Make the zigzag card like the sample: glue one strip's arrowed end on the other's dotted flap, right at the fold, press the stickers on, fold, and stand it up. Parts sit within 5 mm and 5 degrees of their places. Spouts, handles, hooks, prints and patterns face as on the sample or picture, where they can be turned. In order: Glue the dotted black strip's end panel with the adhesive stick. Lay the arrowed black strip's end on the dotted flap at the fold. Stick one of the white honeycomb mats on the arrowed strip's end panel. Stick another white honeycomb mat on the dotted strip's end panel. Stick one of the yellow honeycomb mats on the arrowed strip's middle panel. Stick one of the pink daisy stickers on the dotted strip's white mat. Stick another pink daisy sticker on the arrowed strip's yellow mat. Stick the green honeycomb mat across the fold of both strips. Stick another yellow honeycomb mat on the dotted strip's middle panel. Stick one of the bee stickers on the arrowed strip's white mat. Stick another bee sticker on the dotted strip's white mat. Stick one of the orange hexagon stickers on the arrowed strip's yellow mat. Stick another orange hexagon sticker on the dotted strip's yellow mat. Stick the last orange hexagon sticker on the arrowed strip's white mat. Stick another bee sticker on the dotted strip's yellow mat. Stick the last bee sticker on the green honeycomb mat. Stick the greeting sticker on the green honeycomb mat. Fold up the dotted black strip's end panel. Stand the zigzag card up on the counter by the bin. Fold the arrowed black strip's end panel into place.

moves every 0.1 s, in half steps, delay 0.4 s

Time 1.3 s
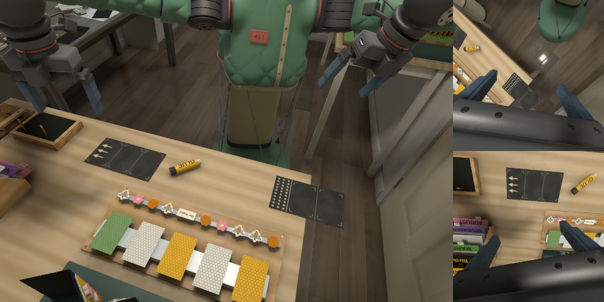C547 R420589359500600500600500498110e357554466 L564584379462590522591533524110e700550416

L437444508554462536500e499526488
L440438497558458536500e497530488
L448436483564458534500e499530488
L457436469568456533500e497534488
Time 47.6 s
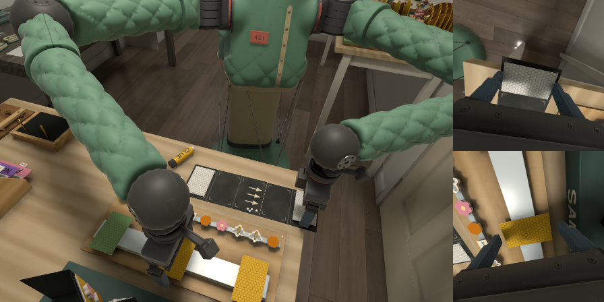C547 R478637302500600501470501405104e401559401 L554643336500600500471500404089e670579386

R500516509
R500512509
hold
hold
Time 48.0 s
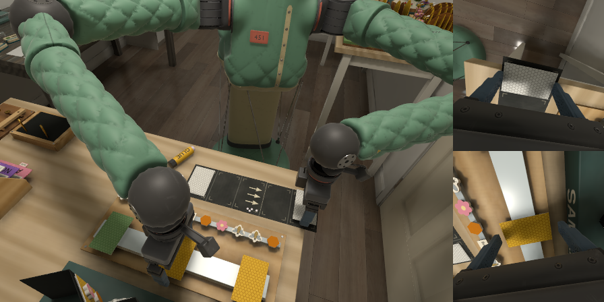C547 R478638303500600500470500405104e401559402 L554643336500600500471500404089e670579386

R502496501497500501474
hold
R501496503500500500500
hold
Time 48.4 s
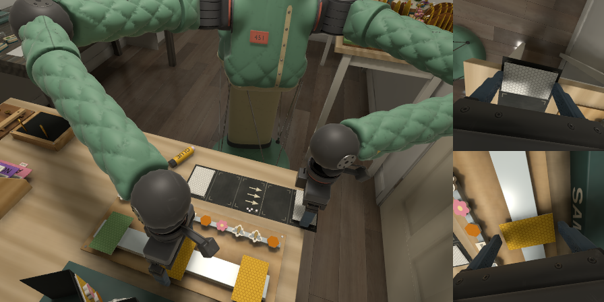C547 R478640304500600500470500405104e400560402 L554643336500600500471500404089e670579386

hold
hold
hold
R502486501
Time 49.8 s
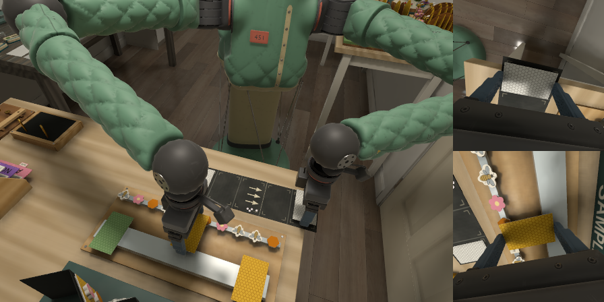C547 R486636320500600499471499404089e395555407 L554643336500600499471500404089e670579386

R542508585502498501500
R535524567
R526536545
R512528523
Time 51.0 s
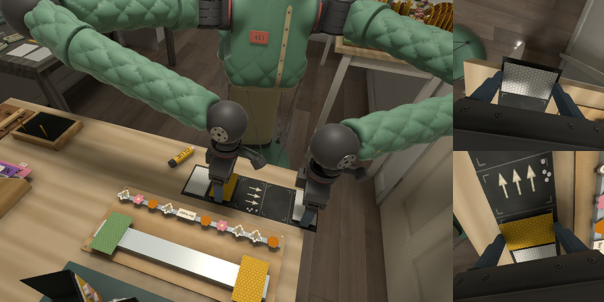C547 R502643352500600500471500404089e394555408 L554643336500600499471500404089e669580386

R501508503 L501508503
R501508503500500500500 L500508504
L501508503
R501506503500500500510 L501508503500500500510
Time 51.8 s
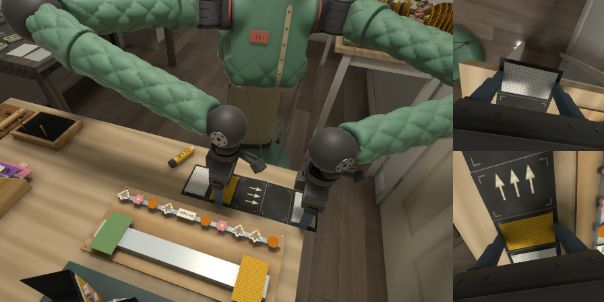C547 R502645351500600500471500404089e394557408 L553645336500600499470499404089e669581386

R501496503 L501498503
R498482504 L499484502
R485462500e494486508 L486462498
R467446496498500499460e485482519 L468446494499500502460
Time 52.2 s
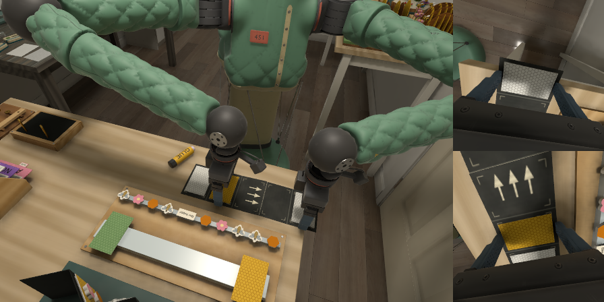C547 R502645351500600500471500404095e394557407 L553645336500600499470500405095e669581386

R438458487498502499460e468494532 L440456488500500500460
R414478481500502500460 L417476480500500500460
R403492476500502500471 L404492474500502500469e403502458
R402498473 L405498472e401504461
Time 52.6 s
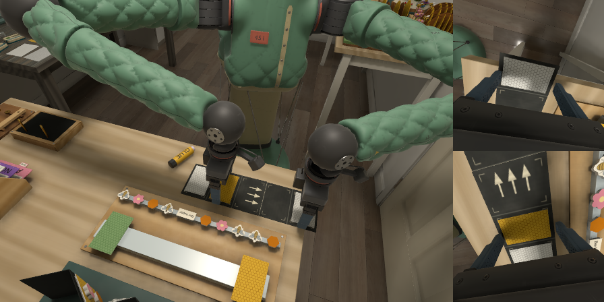C547 R500641350500600500471500404096e393555409 L551641335500600500470500405096e668580385

R404496474 L404496474e398506464
R409494478 L408496475e398510469
R407494477 L408496475e396510472
R407498477 L411498474e396512477
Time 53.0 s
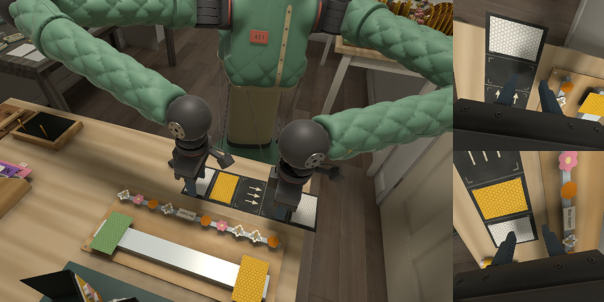C547 R482637346501600499470500405040e383555419 L533637330500600500470500405039e653577379

R416500477 L418500478e401510481
R435502483501502503500 L435502483
R464500492 L465500490
R492498498 L492498498
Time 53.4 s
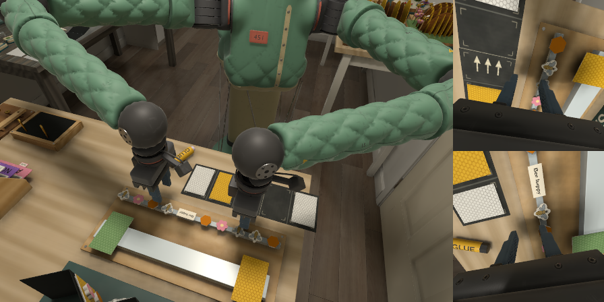C547 R461637340501600499470500405039e374558429 L513636324500600500470500405039e633576372

L504496502
hold
hold
hold
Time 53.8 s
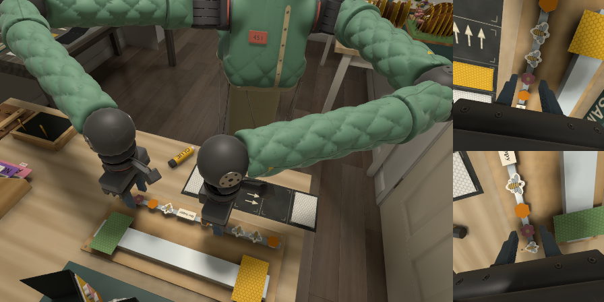C547 R449638337500600500469500405039e370561434 L501637321500600500470500405039e619577370

R499498502 L499498502
L499496502
hold
hold
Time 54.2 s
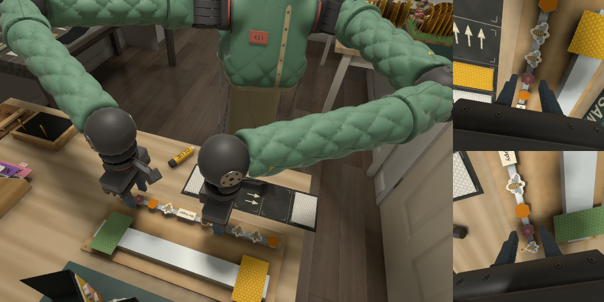C547 R449638337500600500469500405039e370561434 L501637321500600500470500405039e618577370

hold
hold
R501508503 L504510502
R502518505 L505522503500502500500
R503514503 L505518503
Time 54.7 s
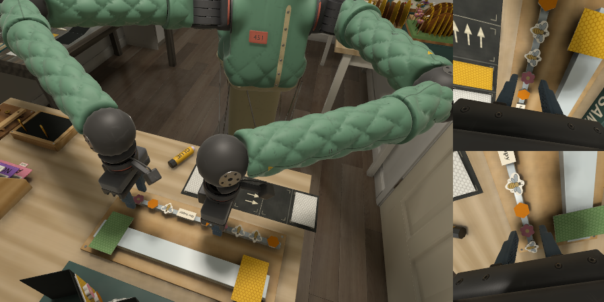C547 R449638337500600500469500405039e370561434 L501637321500600500470500405039e618577370

L504504502500500500500
hold
hold
R501498503500500500474 L503496503500500500474
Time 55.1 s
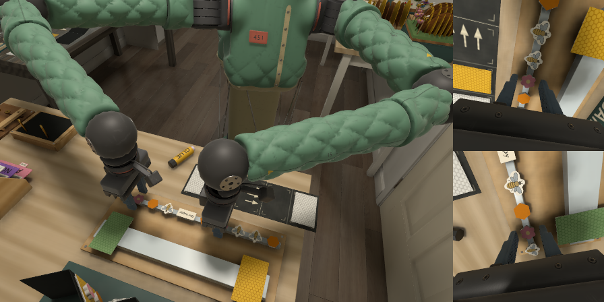C547 R449641337500600500469500405039e370562434 L501641321500600500469500405039e618579370

R501498503
hold
hold
hold
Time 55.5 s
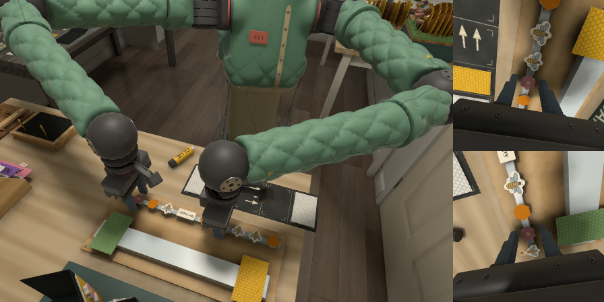C547 R449641337500600500469500405039e370562434 L501641321500600500469500405039e619579370

hold
R504494502 L501496503
R503486503 L501486503
R507476503 L507478503
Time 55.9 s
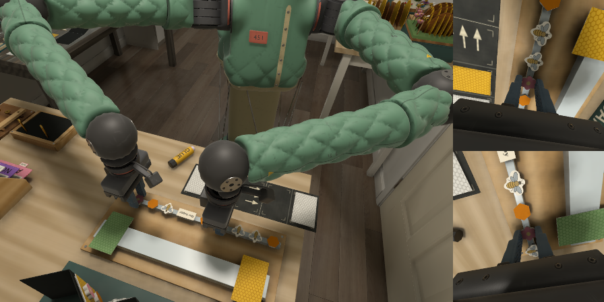C547 R449641337500600500469500405024e370562434 L501641321500600500469500405024e619579370

R530478507e516488479 L532478512
R557484511498498499500e527488464 L560486523
R579490514e533490456 L583492529
R591496518e539494449 L594496534
R594496517e542494447 L595496537
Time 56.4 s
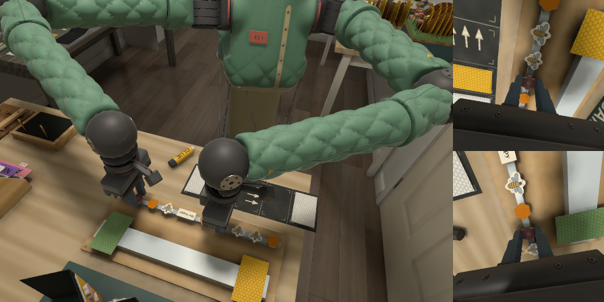C547 R450638338500600500469500405024e371560433 L502638321500600500469500405024e621578370

R593498518e548494443 L594498539
R595496517e551492442 L596498540
R595496517e556494440 L597498538501498498500
R595498517e558496441 L598498536
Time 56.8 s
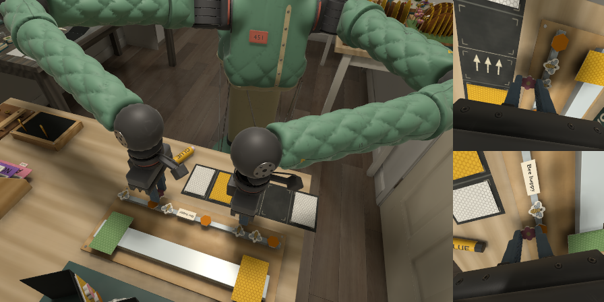C547 R467637340500600499470499405024e377557425 L520637327500600499469499405024e640577374

R587502518e559498443 L593502536
R572514515501498498500 L578514531
R552524511 L555524523
R528520506 L527520513
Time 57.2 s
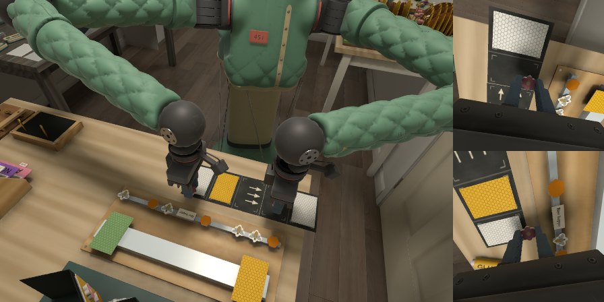C547 R487637343500600499470499405024e387554415 L540637335500600499470499405024e660577382

R508504502500500500500 L509506504
R499496502
hold
hold
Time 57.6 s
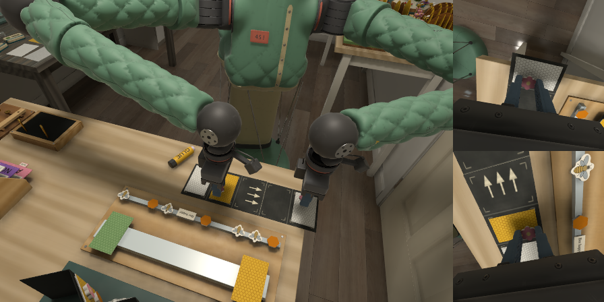C547 R501641346501600500471500404024e394555408 L555641340500600500470500405024e672580387

hold
R501504503
R500510504499500502500
R500512504
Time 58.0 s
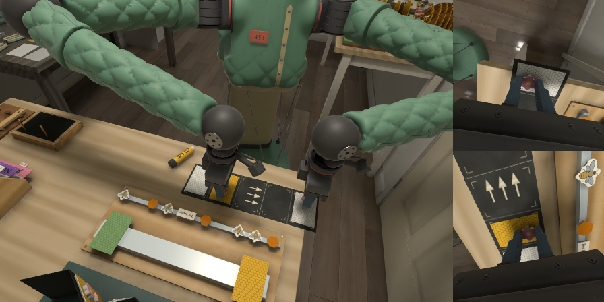C547 R501641346501600500471500404024e394555408 L555642341501600500470500405024e672580388

R501508503
R501508503
R501508503
R501506503
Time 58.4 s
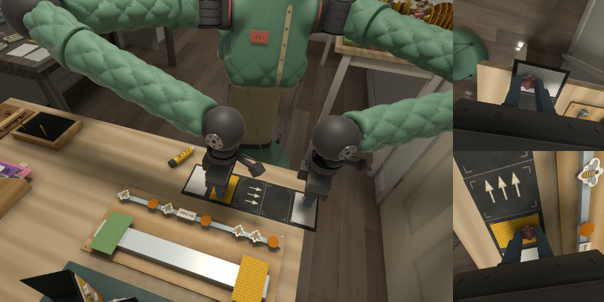C547 R501643346500600500471500404024e395556407 L555642340501600500470500405024e672580388

R501504503
R501494503
R501484503
R501482503
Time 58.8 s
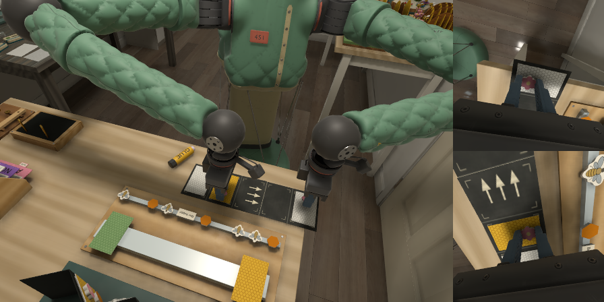C547 R501644346500600499471499404024e395556407 L555642341501600500470500405024e672579388

hold
hold
hold
R501504503
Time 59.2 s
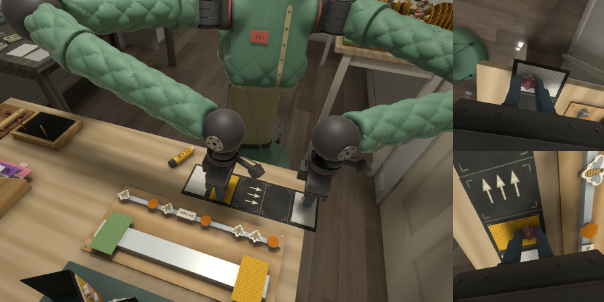C547 R501643346500600500471500404024e394556408 L555642340501600500470500405024e672580388

R501510503e512506488
R501512503
R502508501
R501506503
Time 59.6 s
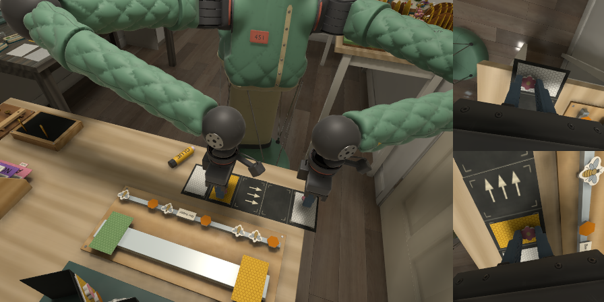C547 R501643346500600499471500404024e394556408 L555642340501600500470500405024e672580388

R499504502
R499494502
R501484503
R501482503
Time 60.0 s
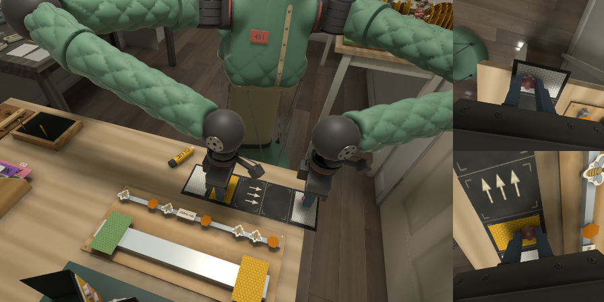C547 R501644346500600499471500404024e395556407 L555642341501600500470500405024e672579388

hold
hold
hold
R502504501502500501510
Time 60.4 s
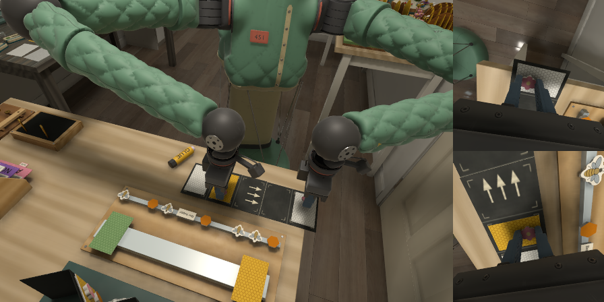C547 R501643346500600500471500404024e394555408 L555642340501600500470500405024e672579388

R502506501502502501507
R502494501
R497478501498500499500
R480464491
R458460481
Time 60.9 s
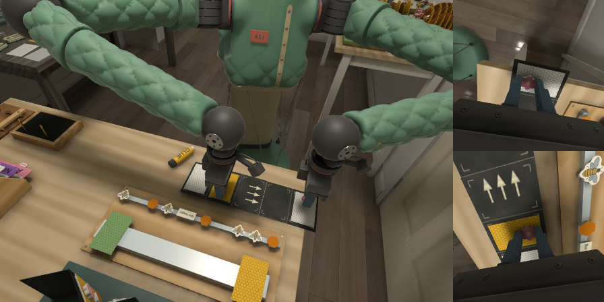C547 R501643346500600500471500404024e395555407 L555642340501600500470500405024e672579388

R434470467e480500519
R418486458500502500540
R411494455500502500540
R409498454499500502540
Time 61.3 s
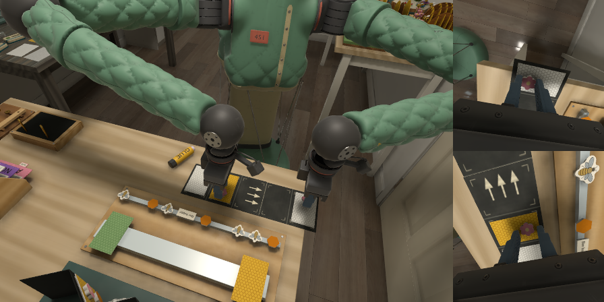C547 R498639345500600500471500404031e392554410 L555642340500600500470500405024e672579388

R411498455499500502540e483514514
R413496456500500500525e486514511
R413494456e486516511
R412498457e490516507
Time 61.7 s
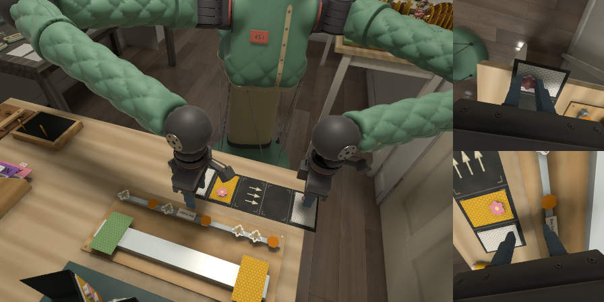C547 R480636336500600500470500405072e384556417 L555642340501600500470500405024e672580388

R413498456499502502500
R413496456
R422498460
R435500468
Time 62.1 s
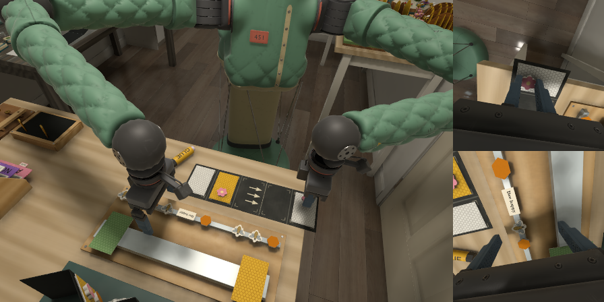C547 R461636326501600500470500405104e380558422 L555642340501600500470500405024e672580388

R464500483
hold
hold
R504496502
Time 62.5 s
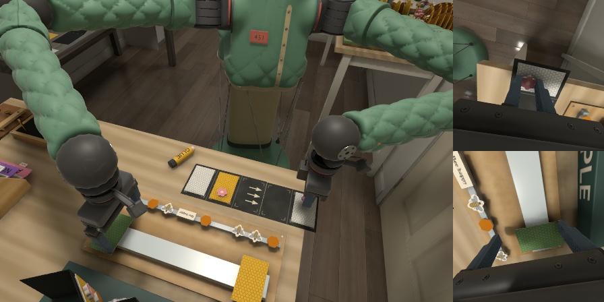C547 R443637317500600500469500405104e377561424 L555642340501600500470500405024e672580388

hold
hold
hold
R504496502
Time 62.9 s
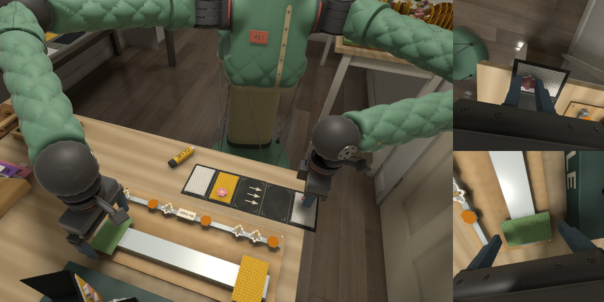C547 R440637315500600500469500405104e377561424 L555642340501600500470500405024e672580388

hold
hold
hold
R502502505 L501502503499500502500
R503508508 L500508504
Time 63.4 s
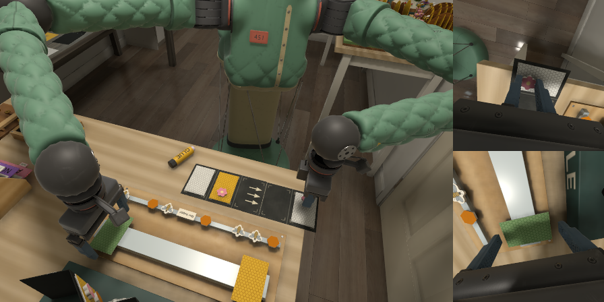C547 R440637315500600500469500405104e377561424 L555642340501600500470500405024e672580388

R501508507 L503510503
R501506503e512504483 L501508503
Re515498483 L501510503
L501510503e492506494
Re511508485
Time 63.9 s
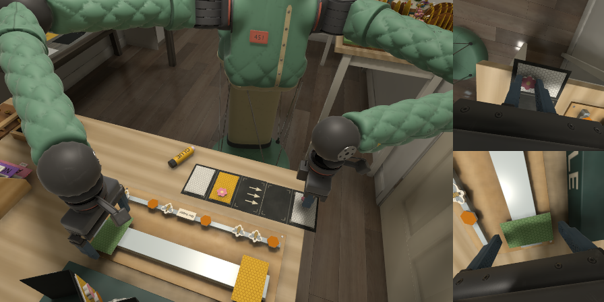C547 R440639316500600500469500405104e377562425 L555643341500600500470500405024e672581388

Le494508495
Re510518487
R503492499500500500474 Le494504495
Re510512487 L503506503
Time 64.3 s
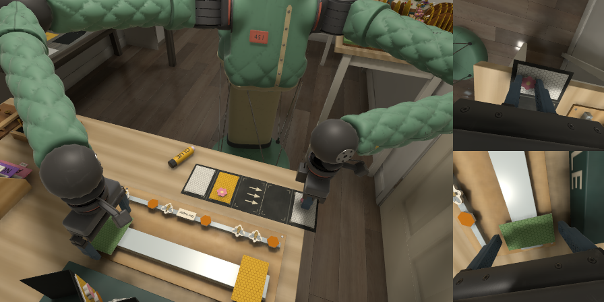C547 R440639316500600500469500405104e377560424 L555644341500600500470500405024e672581388

Le493504497
Re509512489
R502492501 L503504503
R502482501 L503494503
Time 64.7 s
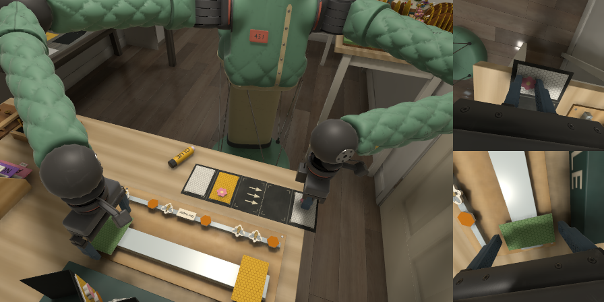C547 R440640316500600500469500405090e377560424 L555644341500600499470499405024e672581388

R502478505 L503484503
R501476503 L503482503
hold
L501494503
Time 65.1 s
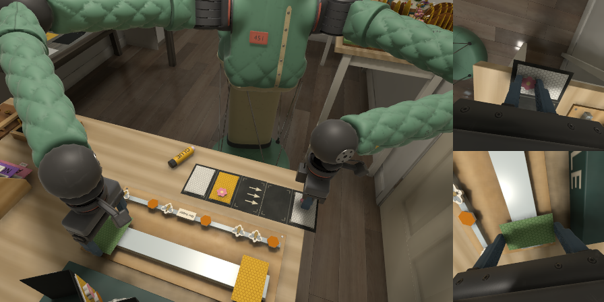C547 R440639316500600500469500405089e377561424 L555644341500600499470499405024e672579388

R504496502
hold
hold
hold
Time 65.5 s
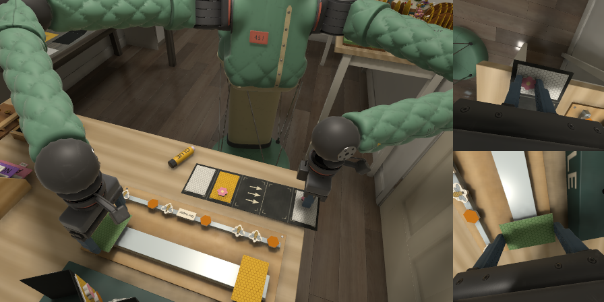C547 R440636316500600500469500405089e377560425 L555643341500600500470500405024e672579388

L504496502
hold
R501496503
hold
hold
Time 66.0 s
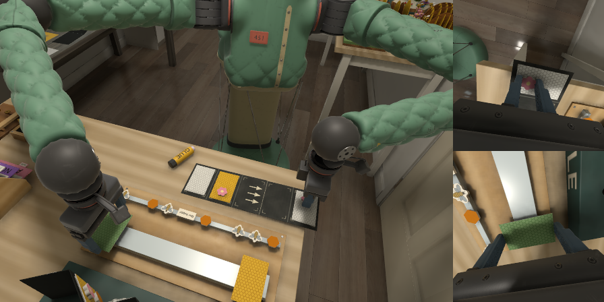C547 R440636316500600500469500405089e377560425 L555642341500600500470500405024e672579388

L501504503500500500510
L501506503500500500507
L502494501
R507496503 L501478498
R535492516 L491468487
R566490528 L479466473
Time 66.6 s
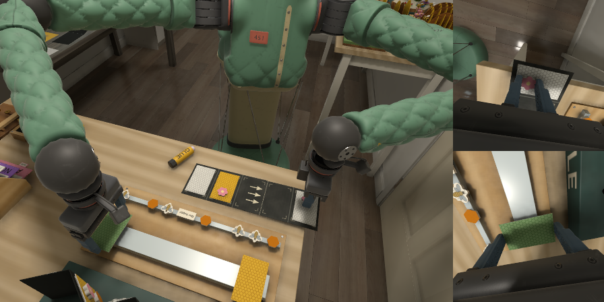C547 R440636316500600500469500405089e377560425 L555643341500600500470500405024e673579388

R590492535 L467474456
R601496540e532492464 L457484445500500500540
R606498542e539488458 L451492438499500502540
R606496542e539492458 L450494435499500502540
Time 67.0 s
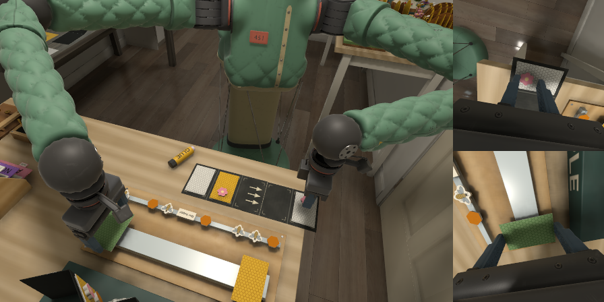C547 R444636318500600500469500405089e378559424 L553639339500600500470500405031e670577387

R605496544500498500500e542496456 L452496436500500500540
R607496545e545494455 L450496435500500500540
R606498542e550494453 L450498435497500501525
R608498543e553494452 L449496435497500501500
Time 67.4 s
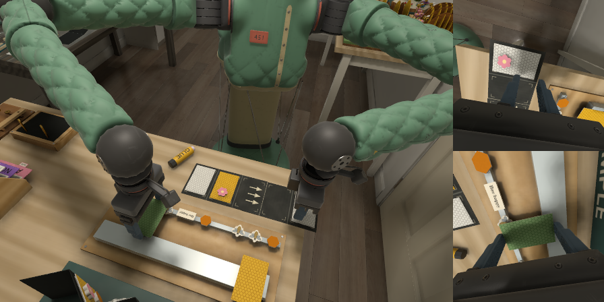C547 R466635325500600500469500405089e384556418 L544636326499600500470500405052e657577380

R606496542e558494450 L450496435
R606496542e560494451 L450496435
R605500544e563498450 L451498438
R602506542e565500450 L453498439
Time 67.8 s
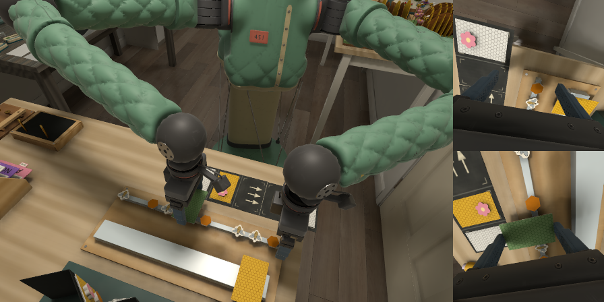C547 R485635333499600500470500405089e390554412 L535636314500600501470500405104e645577376

R578526531 L461498447
R555542523 L465500456
R527530513 L480498476
R511510505 L493498492
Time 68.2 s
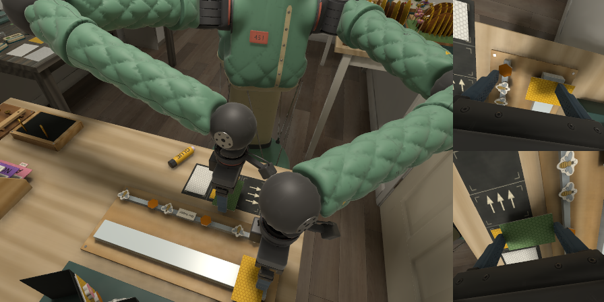C547 R510636342499600500470500405089e404550401 L522636298500600501470501405104e624577371

hold
hold
hold
hold
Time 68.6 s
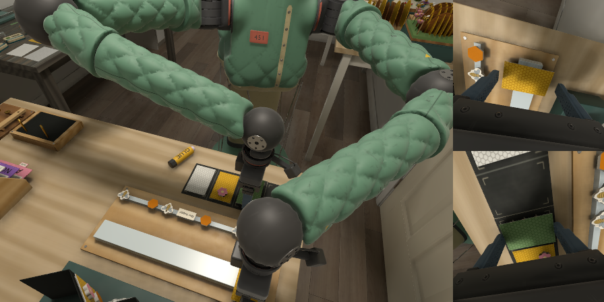C547 R520643346500600500470500405089e410553397 L516637290500600501470500405104e616578370

R501504503 L502504505500502500500
R500510504 L502508510
R500510504 L502510510
R501506503 L502508505
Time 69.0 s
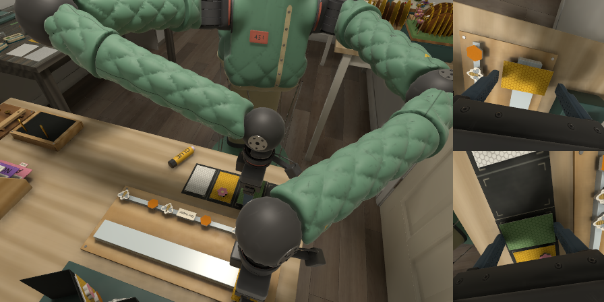C547 R520642346500600500470500405089e410553397 L516637290499600500470500405104e616578370

R503506503 L501504503
R503508503 L501500503
R501508503
R501508503500500500510 L502498501500500500474
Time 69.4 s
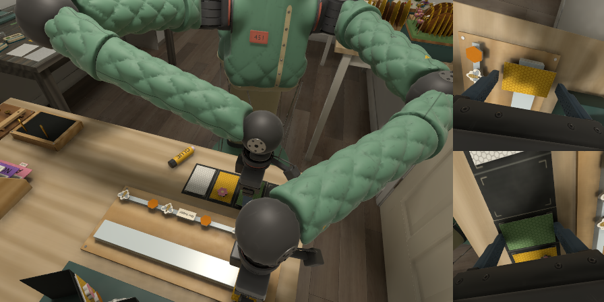C547 R520645346500600500470500405089e409554396 L516639291500600500469500405104e617580370

R501508503500498500507 L502498501
hold
R501508503500500500500
R501506503 L502494501
